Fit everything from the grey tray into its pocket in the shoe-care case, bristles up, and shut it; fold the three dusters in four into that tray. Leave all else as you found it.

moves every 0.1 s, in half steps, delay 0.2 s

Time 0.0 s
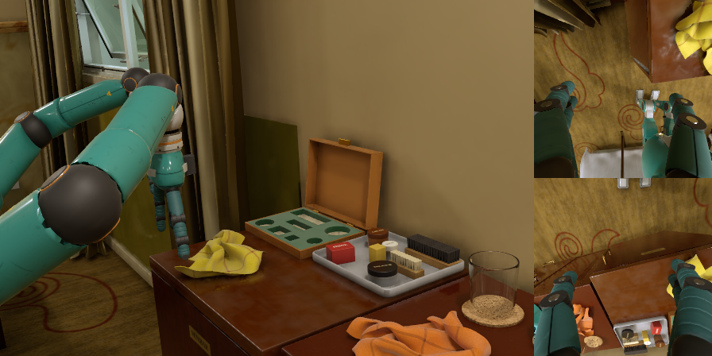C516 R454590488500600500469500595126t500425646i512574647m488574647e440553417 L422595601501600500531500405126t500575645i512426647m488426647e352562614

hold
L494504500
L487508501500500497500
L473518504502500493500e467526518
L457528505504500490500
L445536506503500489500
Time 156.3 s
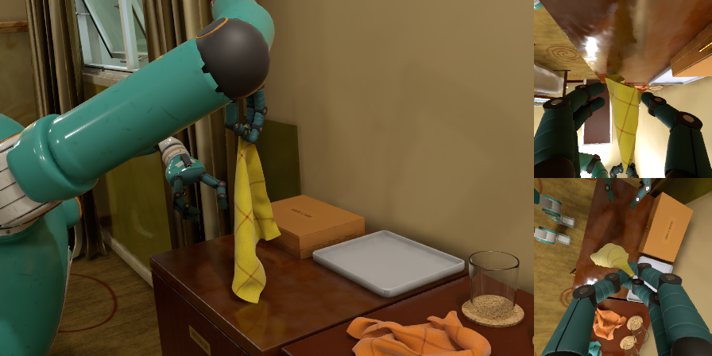C516 R486556522501595532559474576000t500500644i512508645m488502647e487516431 L460602561546557432585491551051t500534646i512467647m488467647e361581618

R501494501500472492500
R503496500499472490500
R503494503499472490500
R503494503500472492500
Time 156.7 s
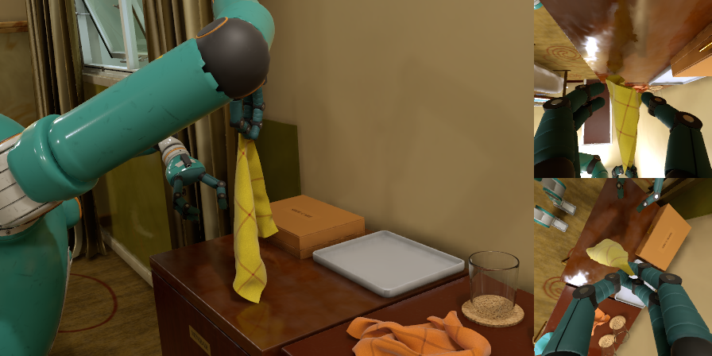C516 R486555523501595531543471586000t500500644i512508645m488502647e487516432 L460602561546557432585491551051t500534646i512467647m488467647e361581618

R503496503500472492500
R503498503499472490500
R503496503499472490500
R501496501499472493500e499496504
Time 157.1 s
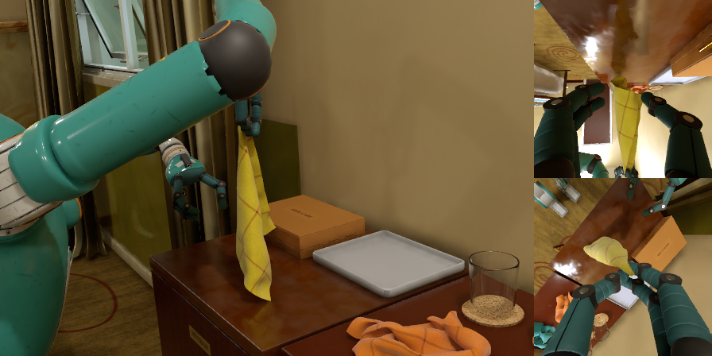C516 R487554523501595531519469593000t500500644i512508645m488502647e487517432 L460602561546557432585491551051t500534646i512467647m488467647e361581618

R501498501499472493500
R503498503500474492500
R503500503502474490500
R503500503499472490500
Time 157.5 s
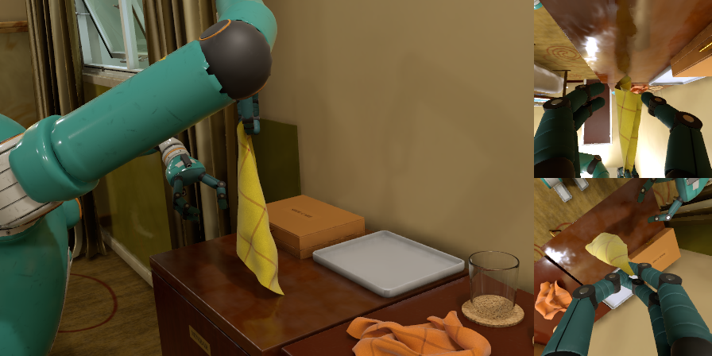C516 R487554524501595531497469595000t500500644i512508645m488502647e487516434 L460602561546557432585491551051t500534646i512467647m488467647e361581618

R503500503499472490500
R503498506500472492500
R501500504500472492500
R503500503500472492500
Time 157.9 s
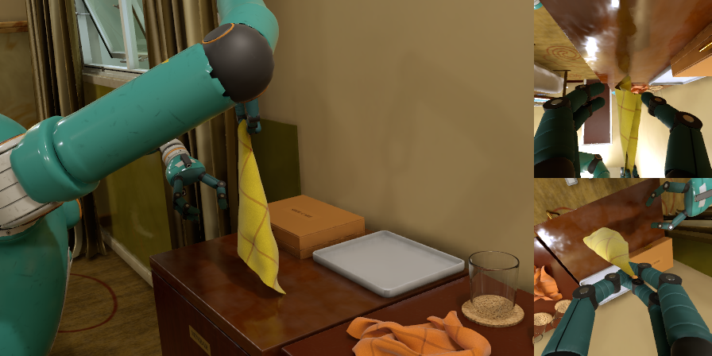C516 R488553525501595531476470592000t500500644i512509645m488502647e488518435 L460602561546557432585491551051t500534646i512467647m488467647e361581618

R503500503500472492500
R503498503499472490500
R503500503499472490500e499496504
R503500503500474492500
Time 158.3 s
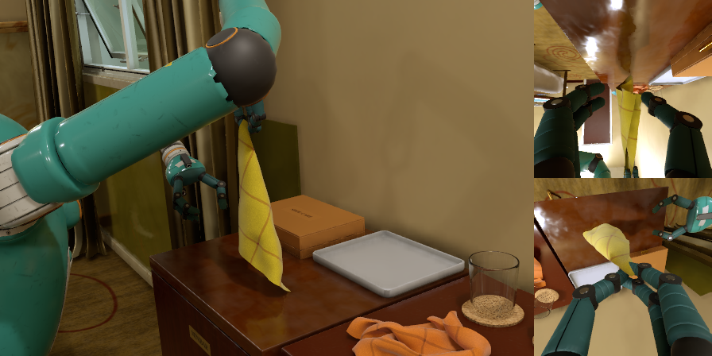C516 R489553525501595531458472586000t500500644i512509645m488502647e489519436 L460602561546557432585491551051t500534646i512467647m488467647e361581618

R503498503500474492500
R503498503500472492500
R503500503500472492500
R503500503500472492500
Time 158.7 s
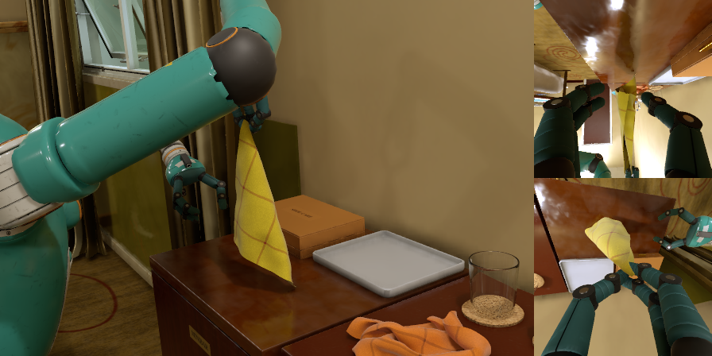C516 R489553526501595531437477574000t500500644i512509645m488502647e489519436 L460602561546557432585491551051t500534646i512467647m488467647e361581618

R503500503499472490500
R503500503499472490500
R503502503500472492500
R503502503500472492500
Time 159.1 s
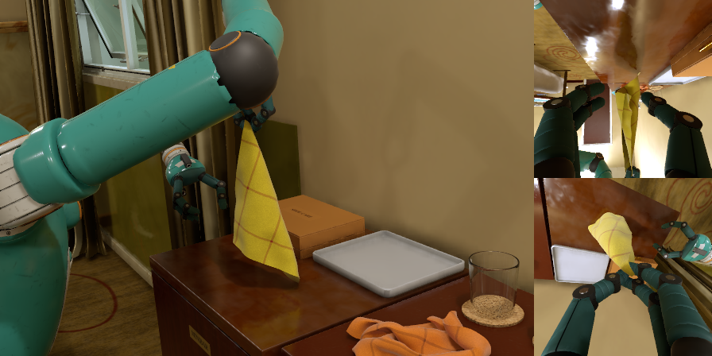C516 R490553526501595531423481561000t500500644i512509645m488502647e489520437 L460602561546557432585491551051t500534646i512467647m488467647e361581618

R501500501500474492500
R501498501502474490500
R501500501500472489500e500500500
R503502503499472490500
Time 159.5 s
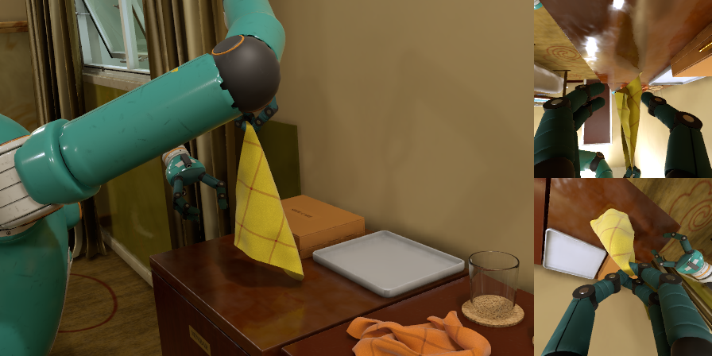C516 R490553527501595531410487542000t500500644i512509645m488502647e490521438 L460602561546557432585491551051t500534646i512467647m488467647e361581618

R501500504500472492500
R503502503500472492500
R501500501500472492500
R501500501500474492500
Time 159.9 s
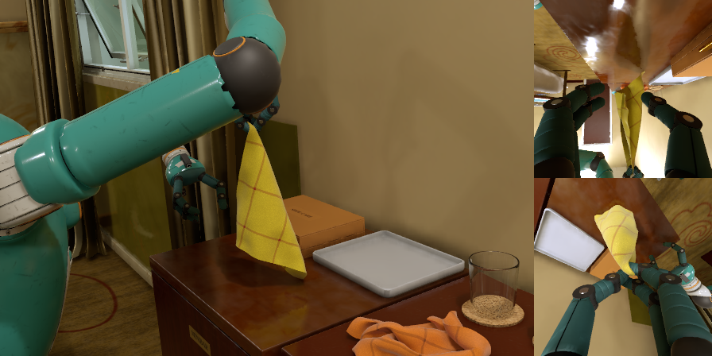C516 R491553528501595531403493525000t500500644i512509645m488502647e490522439 L460602561546557432585491551051t500534646i512467647m488467647e361581618

R501500501499474490500e500500503
R501502501499476493500
R501500501499478493500
R501500501500482494500
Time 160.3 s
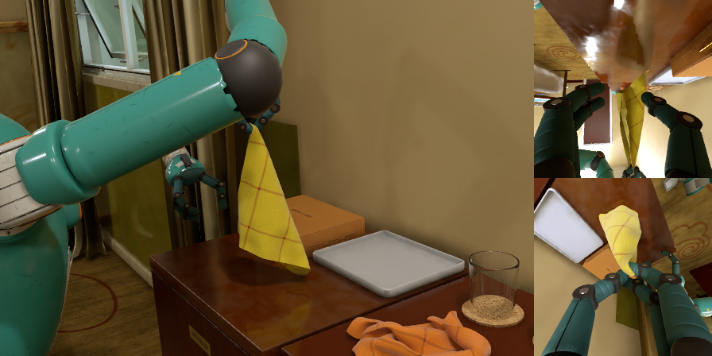C516 R491554528501595531400501502000t500500644i512509645m488502647e490523439 L460602561546557432585491551051t500534646i512467647m488467647e361581618

R501500501500486494500
R501500501500490497500
hold
R500500500500498500500
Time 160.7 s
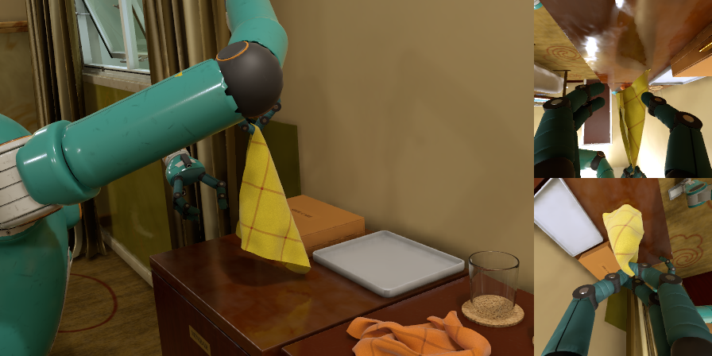C516 R491554528501595531401505490000t500500644i512509645m488502647e490523440 L460602561546557432585491551051t500534646i512467647m488467647e361581618

R500500500
hold
hold
hold
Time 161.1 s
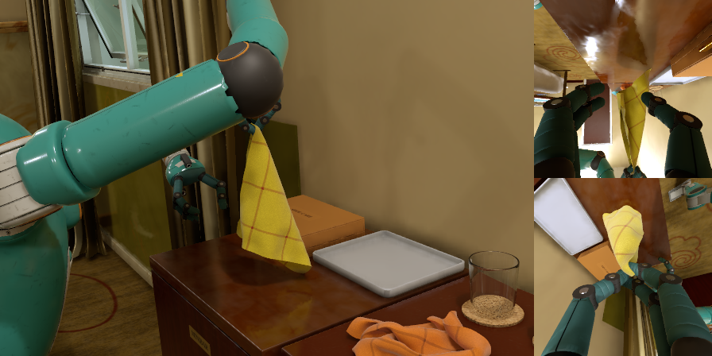C516 R491554528501595531401505488000t500500644i512509645m488502647e490524440 L460602561546557432585491551051t500534646i512467647m488467647e361581618

hold
L503500494497500500500t500498500i500502500m500502500
L507500487496502499500t500495500i500505500m500505500
L516500476492502497500t500495500i500505500
L522498468489500497500t500494500i500505500m500505500
L526500461486500497500t500494500i500505500m500505500
L528498457486500497500t500498500i500501500m500501500
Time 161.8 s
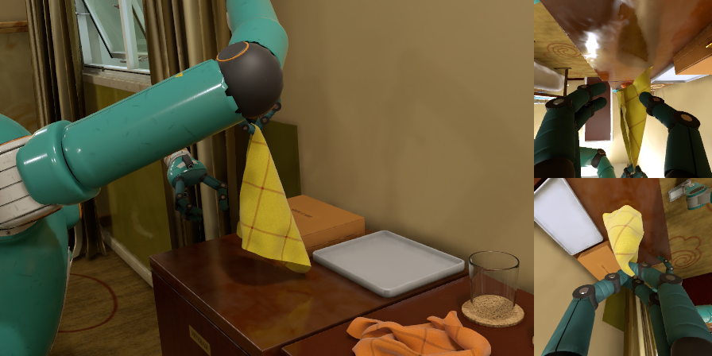C516 R491554528501595531401505488000t500500644i512509645m488502647e490524440 L461602559546554430586492551044t500531646i512470647m488470647e363583617

L528500454483500497500t500491498i500507499m500507499
L529500455483500497500t500499500i500502500m500502500
L528500457486500497500t500493498i500505499m500505499
L528498457486500497500t500503500i500499500m500499500
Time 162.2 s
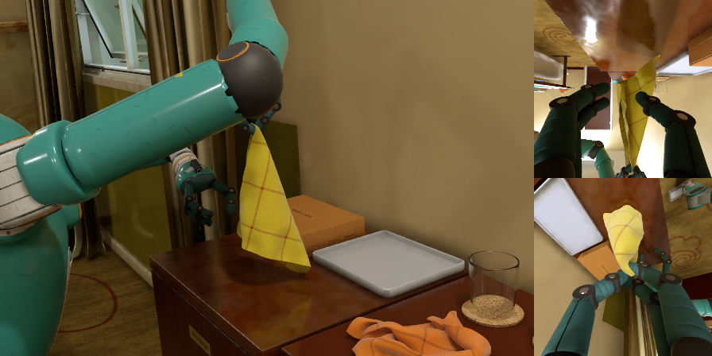C516 R491554528501595531401505488000t500500644i512509645m488502647e490524440 L467601549547545424586496551034t500525646i512474647m488474647e369588614

L523502461489500497500i500499500m500499500
L522504465492500497500t500504501
L517504472
L515506475497500500500
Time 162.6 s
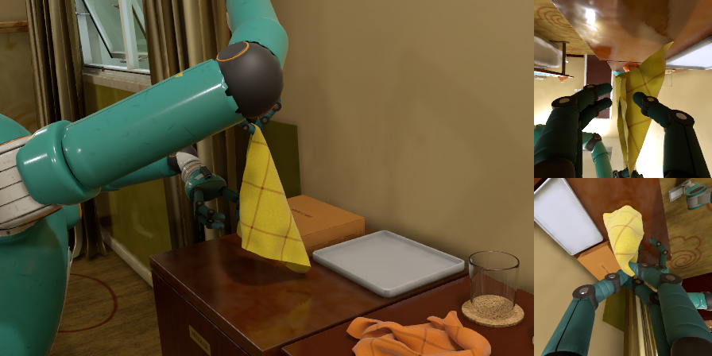C516 R491554528501595531401505488000t500500644i512509645m488502647e490524440 L473601540548536420586500551030t500524645i512477646m488477646e375594609

L513508479
L510510479
L510508482
L510508482
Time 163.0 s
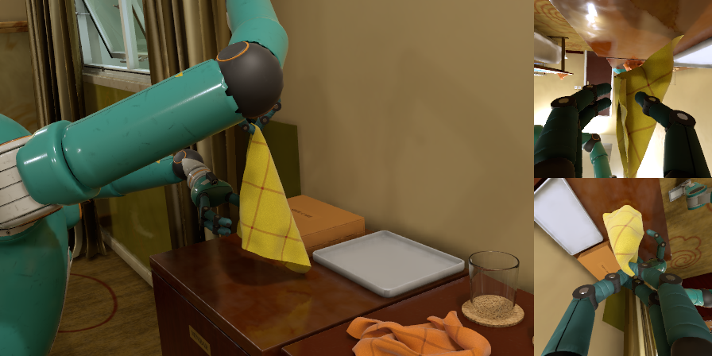C516 R491554528501595531401505488000t500500644i512509645m488502647e490524440 L477603535548534419586500551032t500525645i512476646m488476646e379596606

L509506486
L504504493
hold
hold
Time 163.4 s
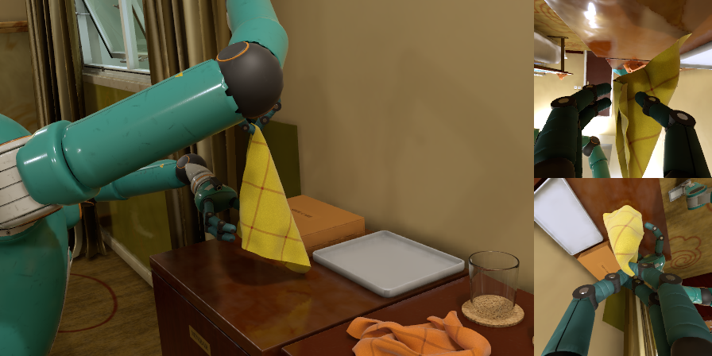C516 R491554528501595531401505488000t500500644i512509645m488502647e490524440 L479604531548534419586500551032t500525645i512476646m488476646e382597604

L500500500
hold
Lt500496500i500504500m500503500
Lt500495500m500504500
Lt500495500i500504500
Lt500495500i500504500m500504500
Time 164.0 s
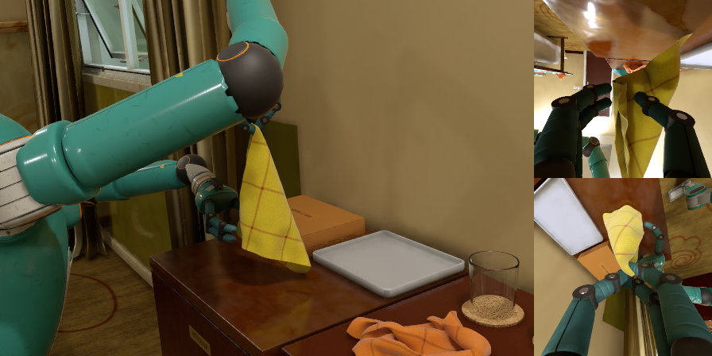C516 R491554528501595531401505488000t500500644i512509645m488502647e491524440 L479605531548534419586500551029t500524645i512478646m488477646e382597604

Lt500495500i500504500m500504500
Lt500495500i500504500m500504500
Lt500495500i500504500m500504500
Lt500495500i500504500m500504500
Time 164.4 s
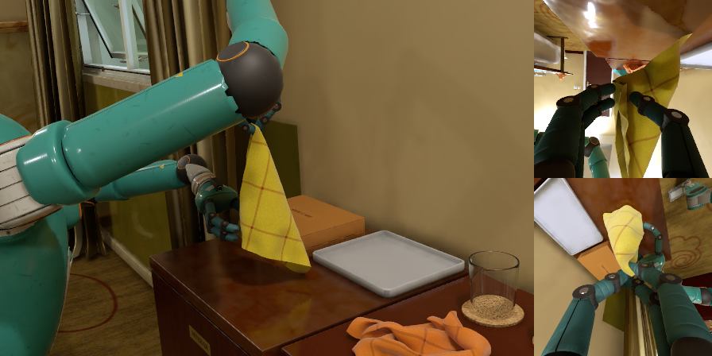C516 R491554528501595531401505488000t500500644i512509645m488502647e490524440 L479604531548534419586500551018t500517645i512482646m488482646e382597604

Lt500495500i500504500m500504500
Lt500495500i500504500m500504500
Lt500495500i500504500m500504500
Lt500495500i500504500m500504500
